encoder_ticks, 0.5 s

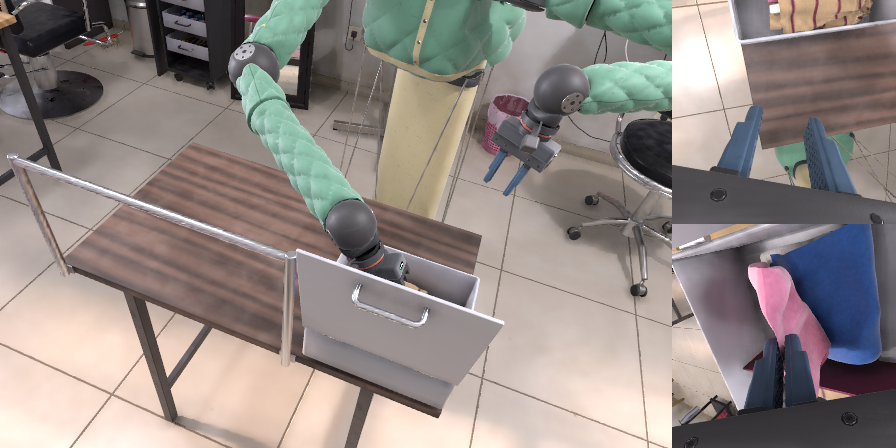R joints 66 -5 -82 63 87 -63 44, 766 397 896, -15 52 -84, 24 -81 -54, 4. L joints 109 94 -115 138 -96 75 -140, 493 439 1070, 15 -14 -98, -9 -99 13, 36. Torso joints 780. Camera 1330 587 1653, -62 -38 -69, -60 80 10
2800,1994,1112,2767,3033,1335,2553,4,3285,3116,738,3619,952,2897,458,36,780

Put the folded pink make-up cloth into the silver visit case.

2790,2006,1107,2766,3026,1335,2541,5,3285,3117,738,3619,952,2897,458,36,780
